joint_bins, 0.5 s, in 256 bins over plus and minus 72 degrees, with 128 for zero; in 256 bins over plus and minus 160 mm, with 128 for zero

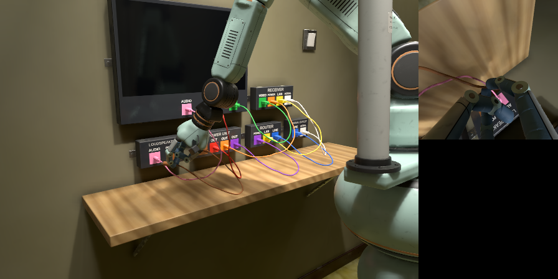R joints -42 36 121 26 -17 -19, 419 363 903, 47 32 -82, 69 44 57, 14, tips 0 28 102, 8 -1 141, -8 0 142. Torso joints 312. Base. Camera -368 763 1171, 81 -54 -22, -56 -83 -1

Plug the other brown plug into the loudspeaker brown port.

125 129 129 181 115 110 27 128 128 128 128 128 128 128 128 128 128 128 128 128
